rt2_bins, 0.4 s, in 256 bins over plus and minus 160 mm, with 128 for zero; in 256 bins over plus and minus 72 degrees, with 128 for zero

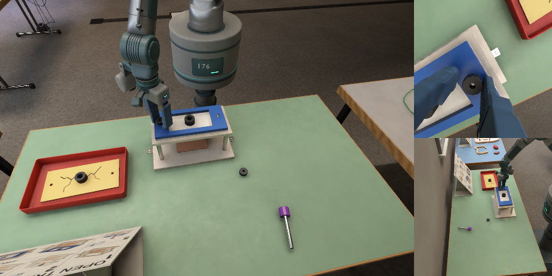R 530 -201 158, 0 0 -100, -64 -77 0, 39. Base. Camera 1069 -74 695, -64 5 -77, 7 100 1

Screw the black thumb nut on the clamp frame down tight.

0 128 128 128 128 128 133 146 128 128 128
